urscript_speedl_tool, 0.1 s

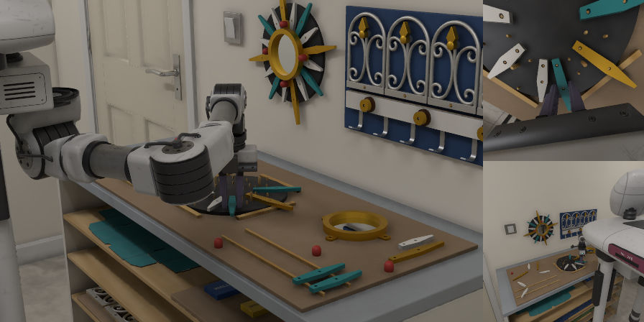R -35 538 1488, 0 100 0, 100 0 -1, 20. Base. Camera 569, -1 29 96, 100 3 0

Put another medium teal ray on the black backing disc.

speedl(in_tool([0.000, 0.000, 0.000, 0.00, 0.00, 0.00]), a=5)
rq_move(179)
set_base([0.000, 0.000, 0.00])
